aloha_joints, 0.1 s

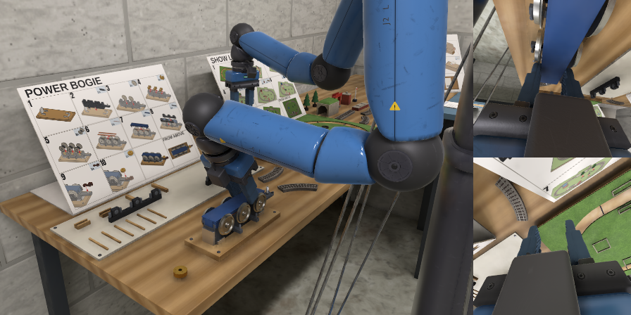R joints 25 14 93 0 -108 16, 480 -398 117, 0 0 -100, -64 -76 0, 40. L joints -10 -16 114 31 -99 89, 299 63 76, -14 -49 -86, 96 -28 0, 34. Torso joints 818. Base. Camera 33 772 460, 34 -86 -37, -93 -37 0
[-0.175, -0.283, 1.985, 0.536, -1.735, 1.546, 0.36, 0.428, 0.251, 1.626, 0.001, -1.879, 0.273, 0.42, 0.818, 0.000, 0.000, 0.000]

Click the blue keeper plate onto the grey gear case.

[-0.179, -0.282, 1.982, 0.536, -1.733, 1.549, 0.47, 0.428, 0.252, 1.623, 0.001, -1.878, 0.273, 0.42, 0.818, 0.000, 0.000, 0.000]
